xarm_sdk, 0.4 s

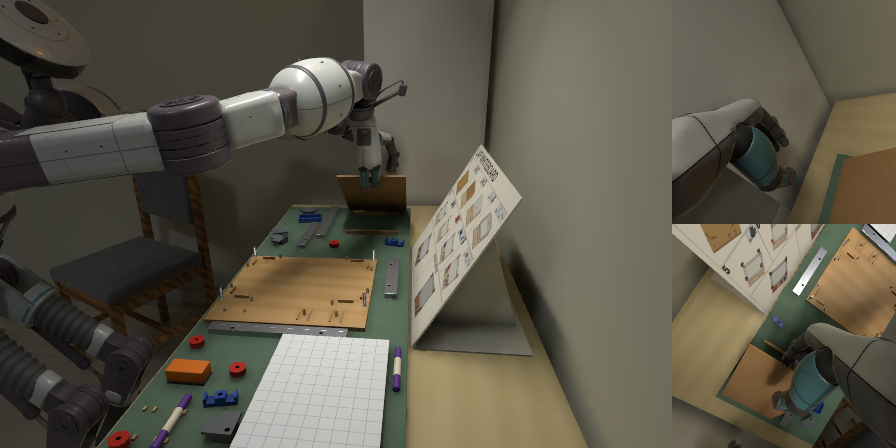R 835 291 961, 0 75 -66, -1 -66 -75, 40, tips 22 28 153, 30 88 154, 6 88 154. L 850 536 903, 18 19 -97, -68 -68 -26, 40, tips 21 -28 153, 30 -88 155, 6 -88 154. Base. Camera 933 -870 1242, -16 93 -34, 99 16 -4
right.set_servo_cartesian([834.6, 291.2, 960.8, -131.6, 0.2, -0.3])
right.set_gripper_position(287)
right.move_thumb(21.5, 27.7, 153.1)
right.move_index(29.7, 88.1, 154.4)
right.move_middle(5.9, 88.4, 154.2)
left.set_servo_cartesian([849.8, 535.7, 903.1, -165.0, 0.2, -45.0])
left.set_gripper_position(282)
left.move_thumb(21.2, -27.8, 153.4)
left.move_index(29.6, -87.8, 154.9)
left.move_middle(6.1, -87.6, 154.4)
base.move(0.0, 0.0, 0.0)

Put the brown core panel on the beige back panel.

right.set_servo_cartesian([834.6, 293.2, 963.8, -131.5, 0.2, -0.3])
right.set_gripper_position(279)
right.move_thumb(21.5, 27.8, 153.1)
right.move_index(29.7, 87.8, 154.9)
right.move_middle(5.9, 88.1, 154.0)
left.set_servo_cartesian([849.7, 536.0, 902.4, -164.9, 0.2, -44.9])
left.set_gripper_position(284)
left.move_thumb(21.1, -27.9, 153.5)
left.move_middle(6.0, -88.2, 154.5)
